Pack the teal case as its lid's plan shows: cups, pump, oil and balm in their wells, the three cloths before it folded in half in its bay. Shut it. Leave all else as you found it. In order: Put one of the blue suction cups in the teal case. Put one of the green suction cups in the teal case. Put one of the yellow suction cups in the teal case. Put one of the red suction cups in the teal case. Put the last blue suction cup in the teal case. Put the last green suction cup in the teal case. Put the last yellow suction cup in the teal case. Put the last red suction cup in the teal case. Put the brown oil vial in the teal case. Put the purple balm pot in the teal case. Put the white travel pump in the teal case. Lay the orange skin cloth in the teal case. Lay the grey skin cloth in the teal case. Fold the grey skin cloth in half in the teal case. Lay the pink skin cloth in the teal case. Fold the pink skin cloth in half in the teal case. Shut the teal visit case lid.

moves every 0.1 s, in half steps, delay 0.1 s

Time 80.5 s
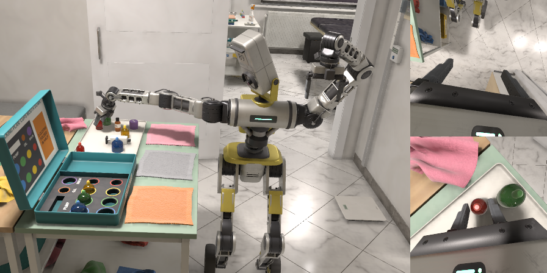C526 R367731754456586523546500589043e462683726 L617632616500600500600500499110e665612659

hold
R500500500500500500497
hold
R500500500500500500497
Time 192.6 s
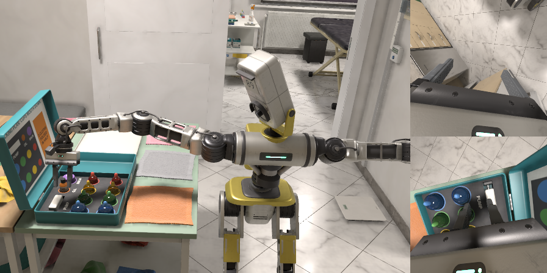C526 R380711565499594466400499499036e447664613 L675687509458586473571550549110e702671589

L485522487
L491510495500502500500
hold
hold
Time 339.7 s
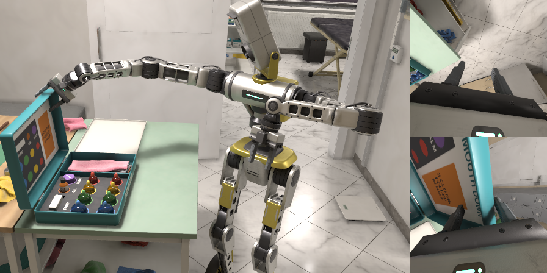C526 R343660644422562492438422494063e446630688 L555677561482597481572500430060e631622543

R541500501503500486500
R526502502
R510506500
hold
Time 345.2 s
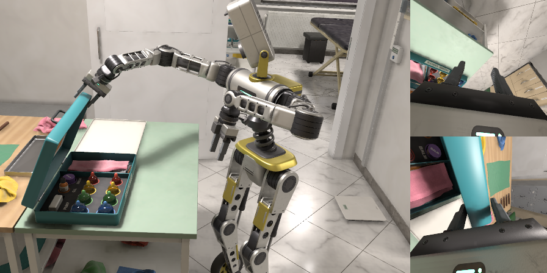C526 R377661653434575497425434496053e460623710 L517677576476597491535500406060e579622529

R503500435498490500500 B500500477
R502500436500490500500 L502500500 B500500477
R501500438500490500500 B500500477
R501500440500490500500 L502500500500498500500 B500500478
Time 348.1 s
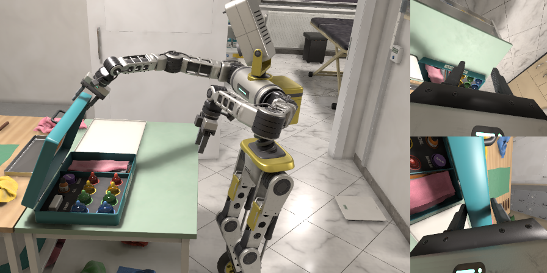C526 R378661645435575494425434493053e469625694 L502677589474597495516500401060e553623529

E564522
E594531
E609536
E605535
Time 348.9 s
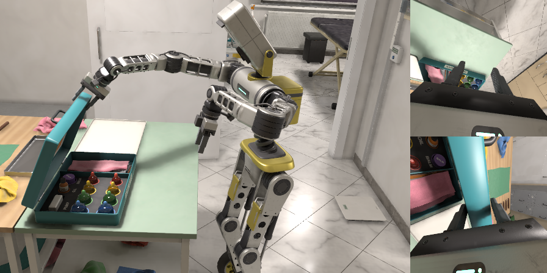C526 R378661645435575494425434493053e469625694 L502677589474597495516500401060e553623529

hold
hold
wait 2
R512502501500500502500
R524504501499500506500
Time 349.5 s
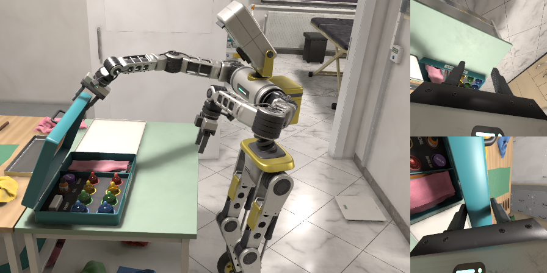C526 R379661645434575494425434493053e469625696 L502677589474597495516500401060e553623529

R534510501499500506500
R543514501499500506500
R549520501499500506500
R551524501501500506500
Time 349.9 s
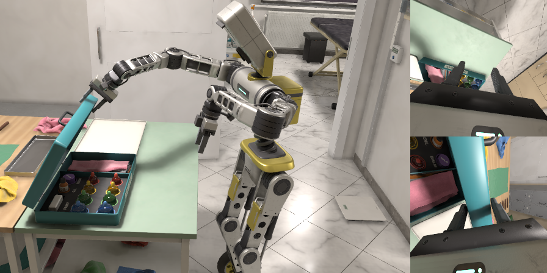C526 R388664645430571493429430494053e469624707 L502677589474597496516500401060e553623529

R553528501501500506500
R551530499498500508500
R549532499498500508500
R547534500500500508500
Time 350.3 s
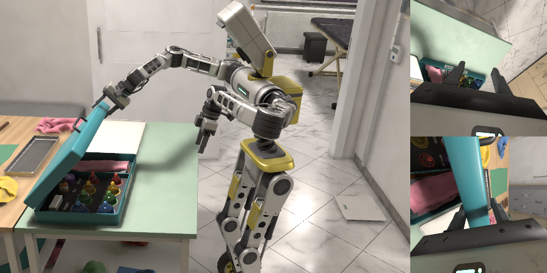C526 R399671645426567493433426494053e470625714 L502677589474597495516500401060e553623529

R545538500500500510500
R543540499500500510503
R541542501500500510500
R539544500498500510500
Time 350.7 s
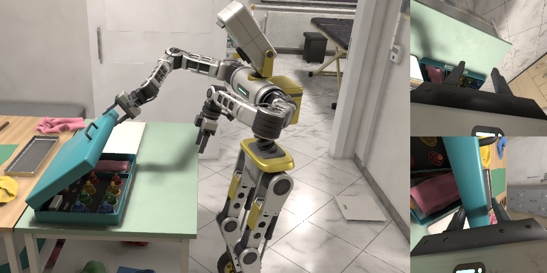C526 R409679645421561493440421494056e470628717 L502677589474597495516500401060e553623529

R539546500498500510500
R535544500500500508500
R531544499500500508500
R531546499500500508503
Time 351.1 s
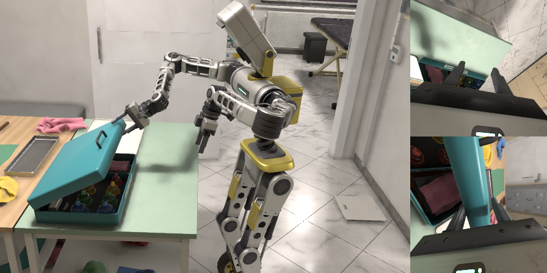C526 R416689645417555492445416495056e469634717 L502677589474597495516500401060e553623529

R531550501500500508500e497526487
R527550500498500510500
R523548499498500508500
R518544500499500506500
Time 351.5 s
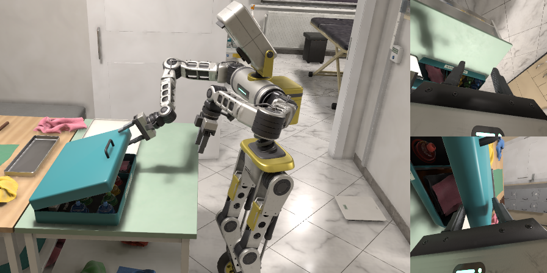C526 R422699645414550492450413496059e468639715 L502677589474597495516500401060e553623529

R515540499501500504500e497506477
R515540499501500504500e494480454
R510536500499500506500e495472450
R508530502499500504500e497484458
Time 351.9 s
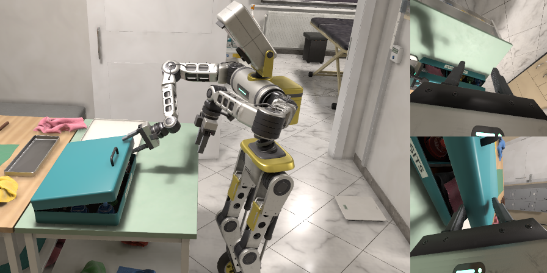C526 R425709645411546491455411496060e468640707 L503677589475597495516500401060e553623529

R504516501e499492477
hold
hold
hold
hold
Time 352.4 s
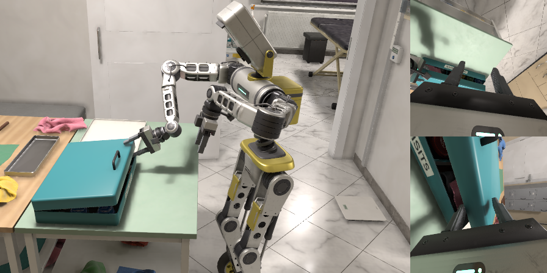C526 R426711645411545491455411496060e467639704 L502677589474597495516500401060e553623529

R500508500502500502500e499498485
R500518500501500504500e500498471
R502522500501500504500e501498467
R504520501499500504500e503498468
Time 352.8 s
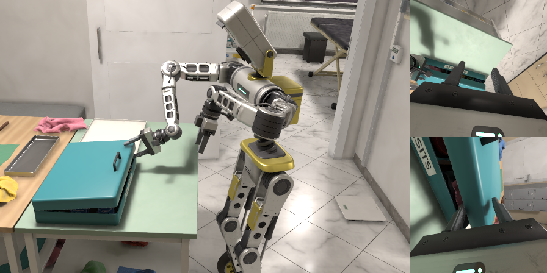C526 R426714645410544491457410496060e468639701 L502677589474597495516500401060e553623529

R506514501
R508508500
R510504500
R513502499
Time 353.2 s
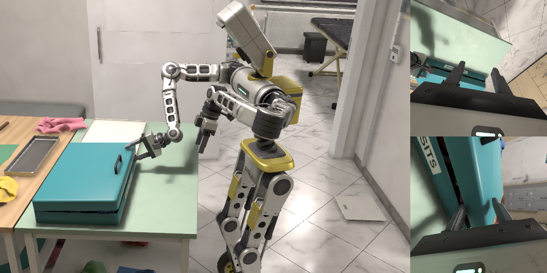C526 R427717645410542491458409496059e468639696 L502677589474597495516500401060e553623529

R510502500
R508504500
R508508500e501500488
R510510500
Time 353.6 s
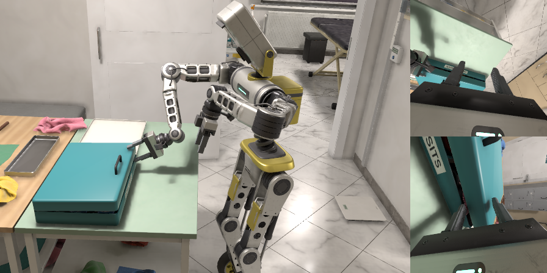C526 R430718645410542491458409496059e468639695 L502677589474597495516500401060e553623529

R510508500
R510506500
hold
R504504501
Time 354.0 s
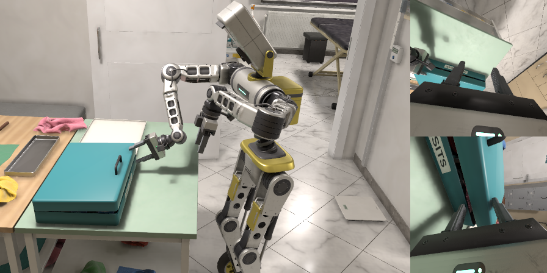C526 R431719645410542491458409496060e468640694 L502677589474597495516500401060e553623529

R502504500
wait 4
R502506500
R502510500
R500512500e502504490
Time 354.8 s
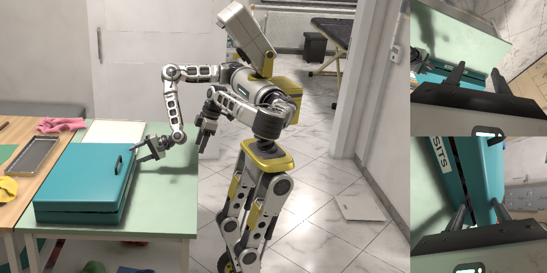C526 R431719645409542491459409496060e468641694 L503677589474597495516500401060e553623529

R500514500e501502488
R500516500500500498500e502506492
R500518500e501508494
R500516500e501504494
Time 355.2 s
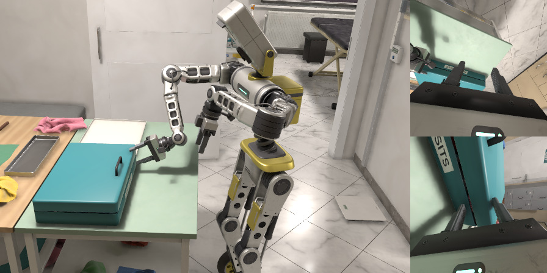C526 R431720645409541491460409496060e468641692 L502677589474596495516500401060e553622529

R500516502e500506498
R498512502e500504500
Re500500500
hold
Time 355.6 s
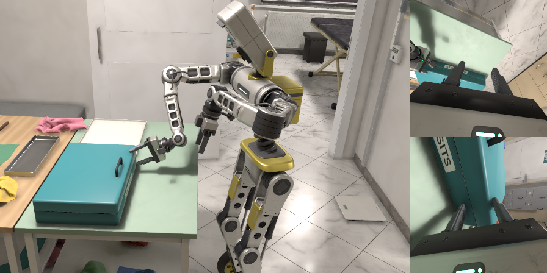C526 R431721645409540491460409496060e468642692 L503677589474597495516500401060e553623529

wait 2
R498504502
R500498502
R500492500
R500486500500500498515
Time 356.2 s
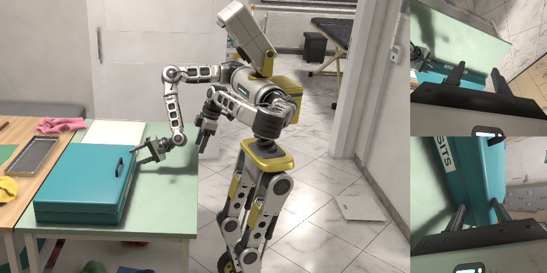C526 R432721645410542491458409496059e468640692 L502677589474597495516500401060e553622529

R502482500
R506480501
R508478500
R506480499
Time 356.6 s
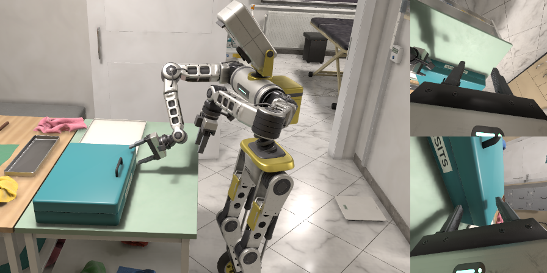C526 R433717645410542491458409496074e468637693 L502677589474597495516500401060e553622529

R504490501
R500496500
hold
hold
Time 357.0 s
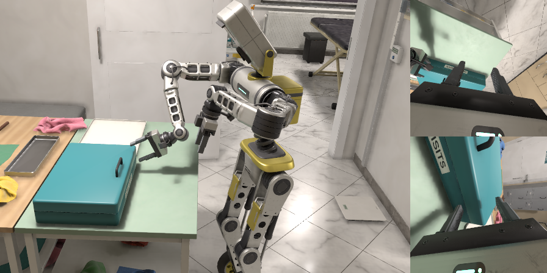C526 R433715645410542491458409496074e468636694 L502677589474597495516500401060e553622529

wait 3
R509492516499500494525
R515482532499502485500
R519474543500502482500
R522472548500502480500e503468580
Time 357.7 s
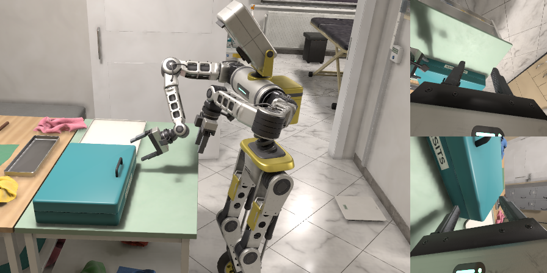C526 R435712650413548492452412496099e468630701 L502677589474597495516500401060e553622529

R525468555499502475500e510482611
R527466561498502473500e520488621
R529464564498502473500e532490626
R531462564500502473500e542496618
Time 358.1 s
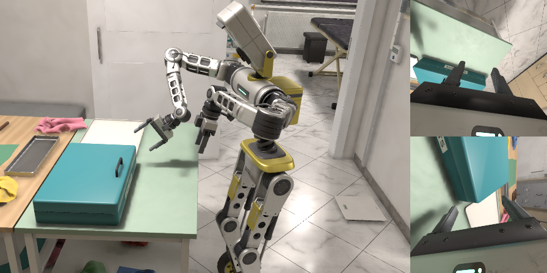C526 R441705662423564493436423498099e472627726 L502677589474597496516500401060e553623529

R531462564500502471500e552502616
R531462564498502471500e562508610
R528464566498502473500e567510595
R527464561499502475500e566508580
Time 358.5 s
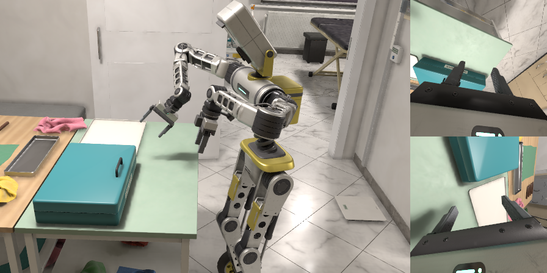C526 R448697676439579493421438500099e485628750 L502677589474597496516500401060e553623529

R526468557501502476500e560504562
R523470552501502478500e556504553
R521474546500502480500e548510543
R517480534500500484500e537508529
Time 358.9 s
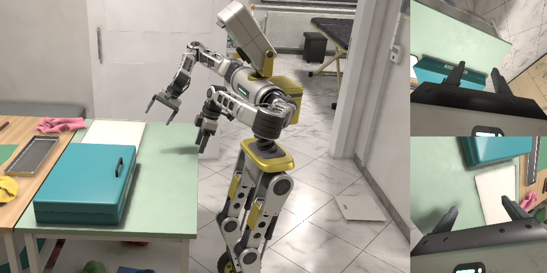C526 R453690687451587493413451501099e495629760 L502677589474597496516500401060e553623529

R510490521500500490500
hold
hold
hold
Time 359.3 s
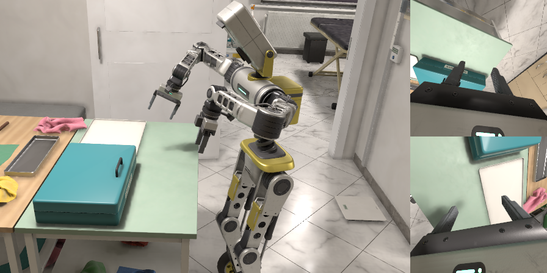C526 R456687692459591493409459501099e501630764 L502677589474597495516500401060e553623529

hold
hold
hold
hold
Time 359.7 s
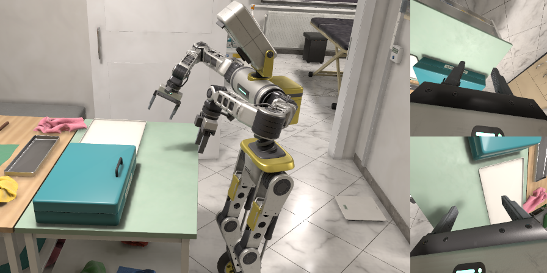C526 R456687692459591493409459501099e500630764 L502677589474597495516500401060e553623529

hold
hold
hold
hold
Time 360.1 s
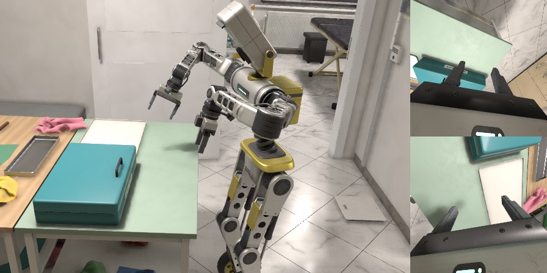C526 R456687692459591493409459501099e500630764 L502677589474597495516500401060e553623529

done
